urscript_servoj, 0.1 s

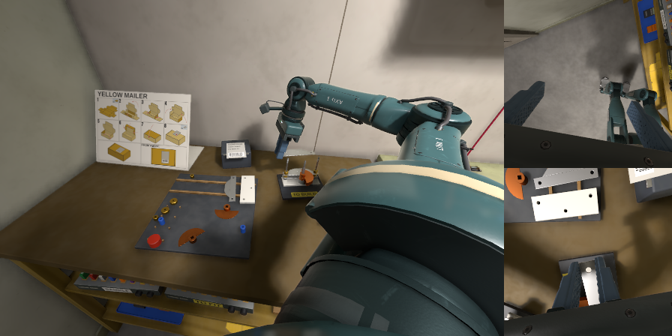R joints 83 91 -81 88 -80 85 -51, 394 -540 143, 14 16 -98, 75 -67 -1, 20. L joints -14 126 26 89 125 -98 14, 402 420 359, 0 0 -100, 0 -100 0, 110. Torso joints 378. Base. Head -48 37. Camera 87 -65 500, 53 -59 -60, -74 -67 0
servoj([1.4540, 1.5826, -1.4125, 1.5313, -1.3984, 1.4804, -0.8953]) # right
rq_move(209) # right
servoj([-0.2378, 2.1961, 0.4511, 1.5476, 2.1800, -1.7162, 0.2411]) # left
rq_move(0) # left
set_torso([0.378])
set_base([0.000, 0.000, 0.0000])
set_head([-0.8383, 0.6447])

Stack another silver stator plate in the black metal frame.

servoj([1.4310, 1.6212, -1.4176, 1.4923, -1.3974, 1.4556, -0.9312]) # right
rq_move(233) # right
set_base([0.000, 0.000, 0.0005])
